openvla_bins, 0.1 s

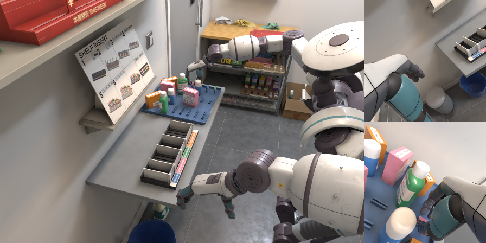R 70 -257 1849, -7 78 62, -94 -26 23, 17, tips 22 40 154, 30 77 155, 6 77 154. L 75 255 837, 0 80 61, 95 20 -26, 119, tips 22 14 152, 30 -130 154, 6 -130 154. Base. Camera 972, 0 -80 -61

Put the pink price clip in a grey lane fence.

128 129 129 128 127 127 13 128 128 128 128 127 128 128 128 128 128 128 128 128 128 128 255 128 128 128 128 128 128 128 128 128 128 128 128
